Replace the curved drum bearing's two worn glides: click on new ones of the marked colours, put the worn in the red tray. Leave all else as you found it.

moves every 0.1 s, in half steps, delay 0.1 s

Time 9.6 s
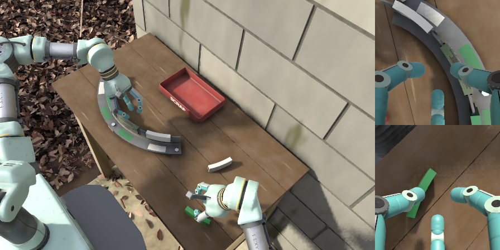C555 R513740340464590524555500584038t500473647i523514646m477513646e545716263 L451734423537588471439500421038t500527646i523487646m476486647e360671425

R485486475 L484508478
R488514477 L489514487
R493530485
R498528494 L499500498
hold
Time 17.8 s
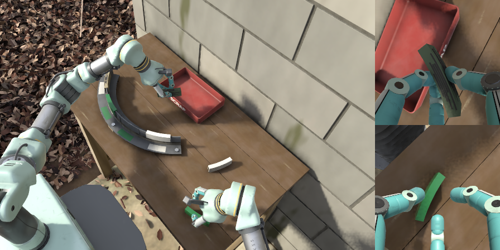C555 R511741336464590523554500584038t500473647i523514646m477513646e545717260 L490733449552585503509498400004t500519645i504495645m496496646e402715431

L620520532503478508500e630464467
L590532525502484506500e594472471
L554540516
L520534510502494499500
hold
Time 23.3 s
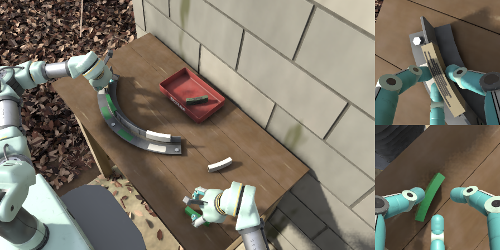C555 R511741336463590523554500584038t500473647i523514646m477513646e545717260 L419747470497587549600500505014t500520647i512493646m490493646e352704427

Lt500458467i456526449m541525449
Lt500455461i462527448m538526448
Li463527449m538526446
Lt500457464i462526447
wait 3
L499490496
L499484496
L499478496
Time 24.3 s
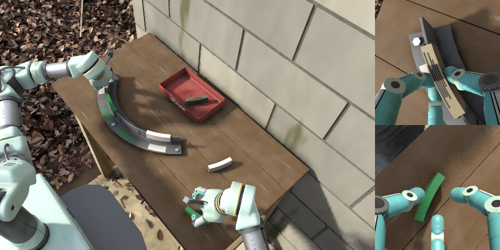C555 R511741336463590523554500584038t500473647i523514646m477513646e545717260 L419747471497587549600500505005t500517646i504494643m495494643e352704427

L499468496
L498460494t500458464
L503454497500502500500
L518436498500508500500
L538426500500516500500
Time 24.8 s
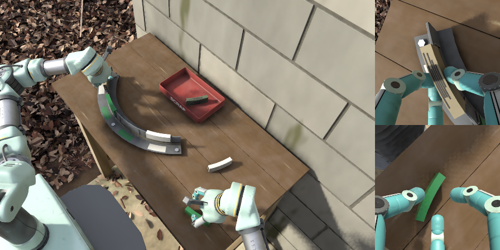C555 R511741336463590523554500584038t500473647i523514646m477513646e545717260 L419740470498587549600500505005t500517645i504493643m495494643e353701428

L567440499502526499500
L588468498502536499500
L603492499500542500500
L606500501500544500500
L606502501500542500500
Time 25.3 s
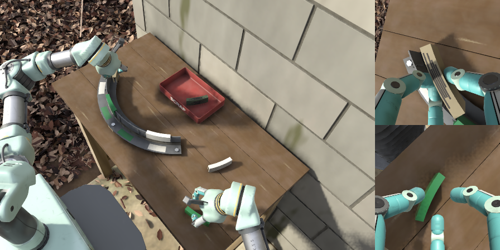C555 R511741336463590523554500584038t500473647i523514646m477513646e545717260 L436731471509587549598500481005t500517645i504493643m495494643e365700431

L605500499502542499500
L605500499502544499500
L605500499502544499500
L606502501499544498500
L606500501499542498500
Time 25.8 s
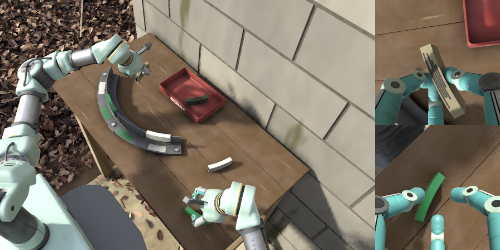C555 R511741336463590523554500584038t500473647i523514646m477513646e545717260 L460732471524587543587501450005t500517645i504493643m495494643e381701434

L606500501499544498500
L606500501502544499500
L604500501502544499500
L604502501502542499500
L602512502502542499500
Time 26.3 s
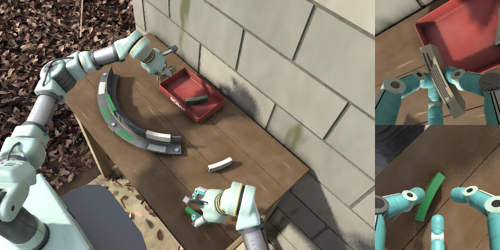C555 R511741336463590523554500584038t500473647i523514646m477513646e545717260 L485733472537587532565500424005t500517645i504493643m495494643e399701433

L595524500499538498500
L568534501499528498500
L537536498
L512526498502506499500
hold
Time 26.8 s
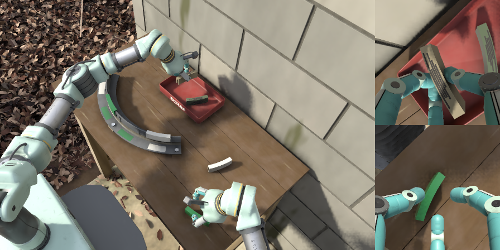C555 R511741336463590523554500584038t500473647i523514646m477513646e545717260 L501740472544587523547500412005t500517645i504493643m495494643e412704430

hold
hold
hold
L499512498
L499530498
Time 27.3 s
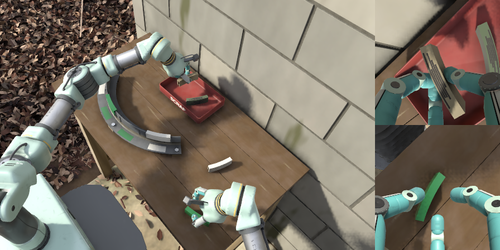C555 R511741336463590523554500584038t500473647i523514646m477513646e545717260 L501741472544587523546500411005t500517645i504493643m495494643e412705430

L499554498
L499568498t500466476i467523463m534522463
L499562498t500487494i486509490m514509490
L499544496t500501500i500500501m499500500e508538493
L499520496t500502500i501499500m499499500e509522495
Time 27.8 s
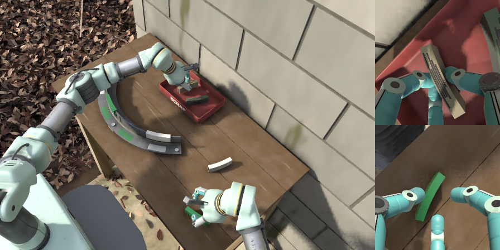C555 R511741336463590523554500584038t500473647i523514646m477513646e545717260 L502754472544587523546500411008t500518646i504493644m494493644e412712429

Lt500503500i502499500m498499500
Lt500503499i503499499m498499499
L497494499t500510500i513495501m488495501
L499478498t500510500i514495502m487495502
L499456498t500505501i513496503m488496502
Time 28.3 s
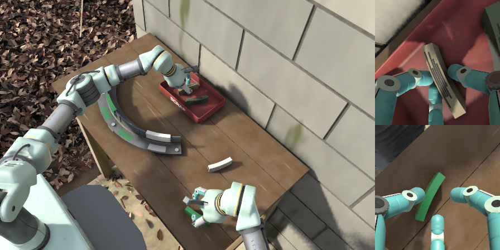C555 R511741336463590523554500584038t500473647i523514646m477513646e545717260 L502755472544587523546500411028t500528646i515489645m484489645e412713429

L500420494t500499501i508498502
L501396485499500503500m496499501
L511388458497502505500
L522402427496502508500i502499500
L532436399494502513500
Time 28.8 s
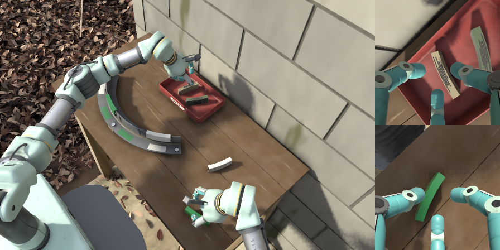C555 R511741336463590523554500584038t500473647i523514646m477513646e545717260 L503735466542588522546500411037t500527647i522487646m477487647e414701429

L537466382492502515500
L540490375493502517500
L542498372493502517500e562486471
L540502373492504515500e570494468
L540500373491504516500
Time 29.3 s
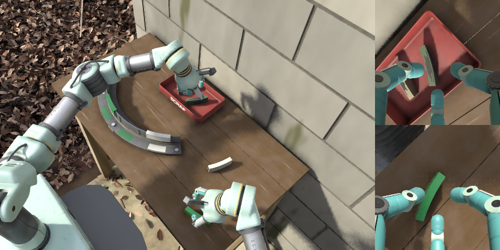C555 R511741336463590523554500584038t500473647i523514646m477513646e545717260 L513732437531594516544501410038t500527647i524486646m477487647e425695424

L539502371491504516500
L542502372493502517500
L540502373493502517500
L540502373492502515500
L540500373491504516500
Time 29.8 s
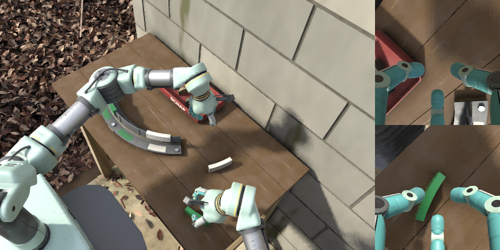C555 R511741336463590523554500584038t500473647i523514646m477513646e545717260 L521733411520598510542501409038t500527647i524486646m477487647e441691414

L540504373491504516500
L537514378492504515500e578504423
Re499506504 L534526387494502513500e570516426
L524538420495500510500
R496498501500498500500 L512542454
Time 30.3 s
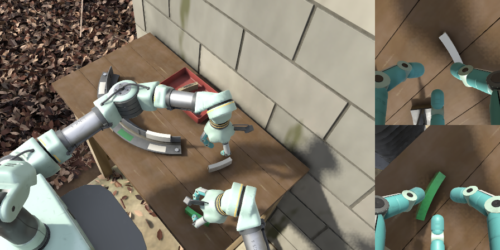C555 R511742336463590524554500584038t500473647i523514646m477513646e545718260 L530737385509600504540500409038t500527647i524486646m477487647e457691399

L501528485
L497512497
hold
hold
hold
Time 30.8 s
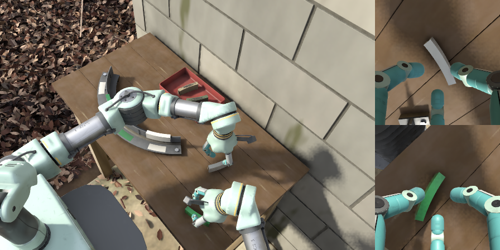C555 R511741336463590523553500585038t500473647i523514646m477513646e545717260 L530741383508600504541500409038t500527647i524486646m477487647e458694398

R497498499
hold
L494498502
hold
L494498502
hold
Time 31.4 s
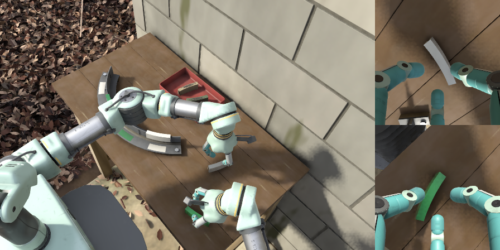C555 R511741336463590523553500585038t500473647i523514646m477513646e545718260 L530741384508600504541500409038t500527647i524486646m477487647e458694398

hold
R498512501 L496512501500502500500
R498530501 L496530501
R496554499 L496554499
R496566499t500505499i497498500m503498500 L496566499t500495500i497502500m504502500
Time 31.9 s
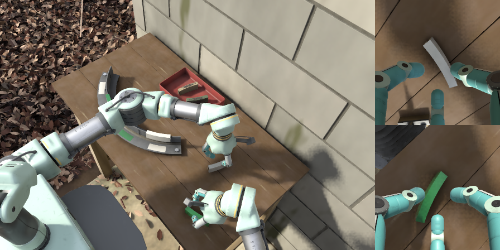C555 R511746336463590523553500585038t500473647i523514646m477514646e545720259 L530746384508600504540500408038t500527647i524486646m477487647e457697399

R496560499t500506499i496498500m504498500 L496560499i496502500
R498542501t500506500 L496542501t500494500i496502500m505503500
R498520501t500504500i496498500m504498500 Lt500494500i496503500m505503500
Rt500504500i496498500m504498500 L496506499t500494500i496503500m504503500
Rt500505500i496498500m504498500 Lt500494500i496503500m505503500
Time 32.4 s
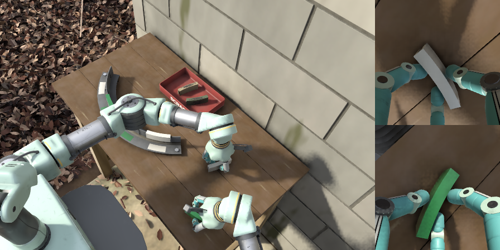C555 R511755336463590523553500585025t500480646i518511646m482511646e543725257 L530755384508600504540500408024t500519647i519489647m483490647e457703399

Ri496498500m504498500 Lt500499500i496503500m505503500
Rt500499500i496497500m504497500 Lt500500499i495503500m505503499
Ri496497500m504497500 Lm506504499
Ri495496500m505496500 Li495503499m506504499
Ri495496500m505497500 L497494499i495504499
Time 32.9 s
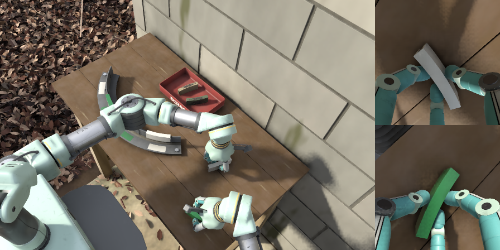C555 R511755336463590523553500585018t500480647i513508647m487508647e543725257 L530755384508600504540500408017t500520647i513492647m489492647e457703399

Ri495496500m505496500 L497478499i495504499m505504499
Ri494496499m506496499 L498456501m505505499
R496498499i494496499m506496499 L497420503500498500500i495503499m505505499e502454493
Ri494496499m506496499e497508503 L494394506500494500500t500498499i495503499m506505499e503438489
Rt500503499i497498498m502498498 L487384517499484498500i495503500
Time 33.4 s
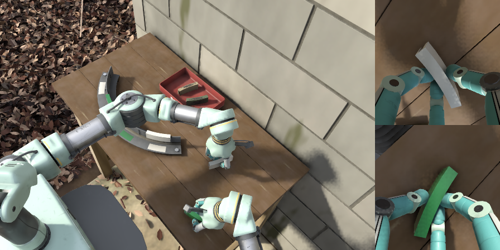C555 R511755336463590523553500585011t500478647i508505648m493505648e543725257 L530741384508600504542500409011t500522647i508494647m493494648e457696399

Rt500521490i477486482m523486482 L480396528499474498500i495504499
Rt500537475i462477456m538477456 L474426542498462501500i499502499
Rt500545462i457474435m543474436 L470458550498456501500t500479490i478514482m525516480
Rt500544463i458474437m542474438 L469482553498454501500t500463475i462523457m541525453
R498498501i458473438 L467490553500454500500t500454461i456526435m545527430
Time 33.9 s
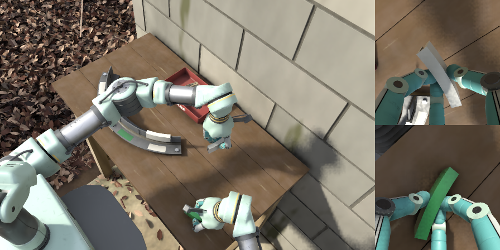C555 R511755336463590523553500585005t500482645i504506645m495506645e543726257 L525729393507600505564499423004t500520647i504496645m497496646e453686402

Rt500541466m542473439 L468490551500454500500t500455462i459525439m543527433
R497494499 L467490551500452500500t500456464
R497480499 L467490551500452500500t500457465
R498458501 L467492551500452500500
R495424504 L467492551500452500500i459526440m542528434
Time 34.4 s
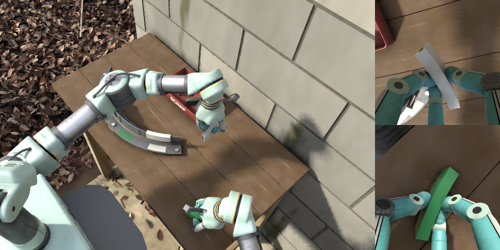C555 R511753336463590523553500585005t500483645i504506645m495506645e544724258 L519728404505600507587499451003t500518645i504495644m498495646e447686408

R489396512 L468492549499454498500
R475388532500502500500 L466492549499454498500
R457402554 L465492547499454498500
R437434578500504500500e492470610 L463494548500452500500
R428464594500504500500e482488622 L465494547500452500500e475494515
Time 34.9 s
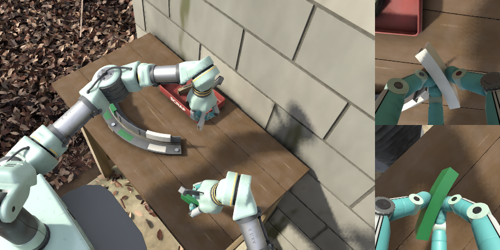C555 R505732344463590524554500584005t500483645i504506645m496506645e545712271 L512727415503600508599498485003t500518645i504495644m497495646e441686413

R422488602498504501500e472500625 L463494548500452500500e475488515
R421496604498504501500e465502621 L465494546499454498500
R419500605500506500500 L462494544499454498500
R419500605 L463494542499454498500
R421500604503506501500 L461494542500452500500
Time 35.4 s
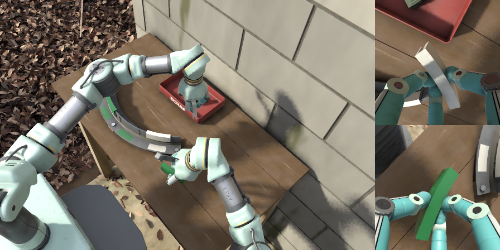C555 R488731368464590524557501582005t500483645i504506645m496506645e537711299 L504726426501600508598497522003t500518645i504495644m497495646e435684417

R423500604e440494604 L461496541500452500500
R422500602501506502500e432496601 L461496541499452498500e477496514
R422500602e427494598 L462496538499454498500
R420500603500506500500e423490591 L460496537499454498500
R422500602e416484589 L459498535500454500500
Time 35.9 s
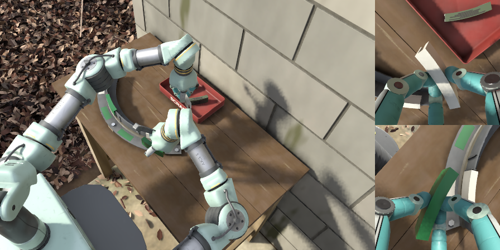C555 R471732391464590525560502580005t500483645i504506645m496506645e522709321 L496726436499600507583497555004t500518645i504495644m497495646e428684421

R422500602500506500500e410482585 L458498533500452500500e477498512
R424500599e404482579 L460496532500452500500e476498510
R424504599502506499500e398482574 L458496533501452497500e473500513
R430508593e399476565 L458496531499454498500
R447522568502504499500e424486544 L458498531499454498500
